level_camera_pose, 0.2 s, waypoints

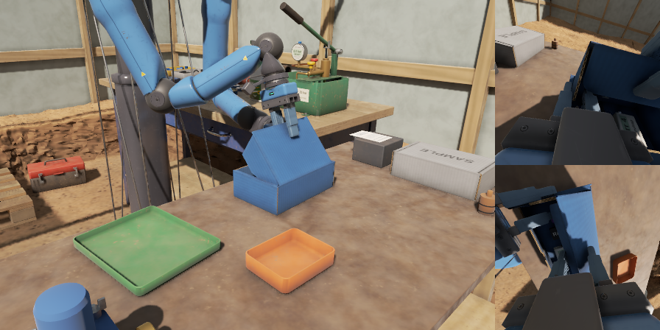R 103 281 961, 22 94 -25, 63 -33 -70, 35. L 159 336 1027, 70 18 -69, -69 -5 -72, 22. Base. Camera 440, 0 36 93, 100 0 0
R526570490522594475563467430035 L540584507570518431431495428022 B500500500

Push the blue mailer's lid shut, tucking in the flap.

R527571490522595476565468431031 L539584508571518432432495427022
